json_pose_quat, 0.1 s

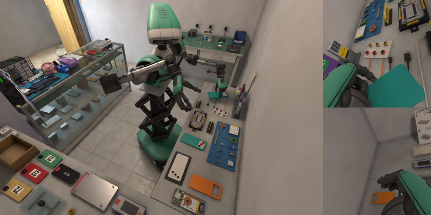R 382 -433 408, 84 2 -55, -9 -98 -17, 96, tips 15 -12 123, 21 106 124, 4 106 125, -13 107 122, -28 104 102. L 469 140 57, -2 3 -100, -48 87 3, 49, tips 15 -4 124, 15 -92 125, 6 -45 63, -10 -41 57, -22 -41 51. Base. Camera 484 -1026 893, -31 67 -68, 91 40 -2
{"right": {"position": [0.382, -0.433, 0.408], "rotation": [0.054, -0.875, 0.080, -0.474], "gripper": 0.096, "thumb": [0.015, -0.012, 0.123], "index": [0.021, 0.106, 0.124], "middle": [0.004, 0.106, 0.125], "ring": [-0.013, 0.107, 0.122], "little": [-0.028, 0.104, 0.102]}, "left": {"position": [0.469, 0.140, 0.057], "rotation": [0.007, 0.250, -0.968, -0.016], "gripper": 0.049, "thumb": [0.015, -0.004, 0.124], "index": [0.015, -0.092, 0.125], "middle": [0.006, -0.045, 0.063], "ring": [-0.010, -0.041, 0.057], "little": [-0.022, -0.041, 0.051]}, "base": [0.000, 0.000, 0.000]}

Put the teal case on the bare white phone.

{"left": {"position": [0.469, 0.139, 0.062], "rotation": [-0.007, 0.251, -0.968, -0.008], "gripper": 0.034, "thumb": [0.016, -0.017, 0.123], "index": [0.016, -0.079, 0.126], "ring": [-0.011, -0.042, 0.056], "little": [-0.021, -0.041, 0.051]}}
